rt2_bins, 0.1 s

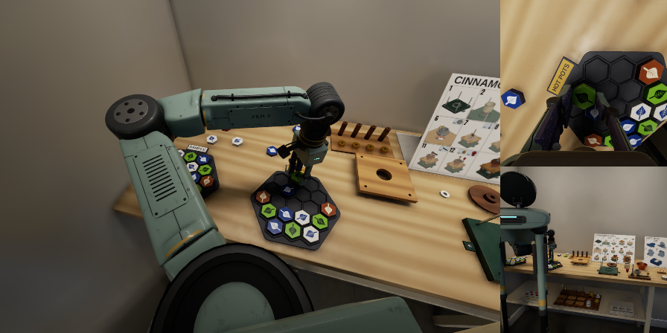R 549 -222 56, 0 0 -100, -99 -14 0, 39. Base. Head -10 52. Camera 230 -13 540, 61 -11 -79, -17 -98 0

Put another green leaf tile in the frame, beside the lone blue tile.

0 128 128 126 128 128 127 190 128 128 128 128 128
